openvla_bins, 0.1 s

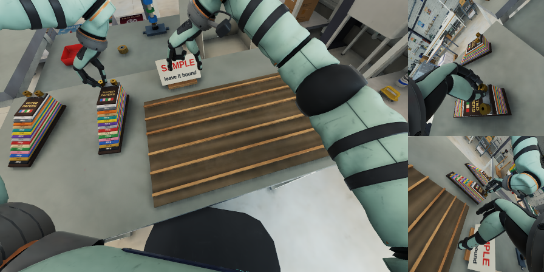R -55 -200 422, 3 48 88, -100 3 2, 50, tips 13 -3 104, 12 82 105, 5 36 62. L -341 -179 480, 3 49 87, 84 -49 24, 9, tips 13 -28 105, 20 -52 106, 5 -48 105. Base. Head 9 49. Camera 423, -3 -48 -87

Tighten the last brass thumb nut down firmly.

128 128 128 128 128 128 157 128 128 128 128 128 128 128 128 128 128 127 127 128 128 128 0 128 128 128 128 127 129 128 128 128 128 128 128 128 128
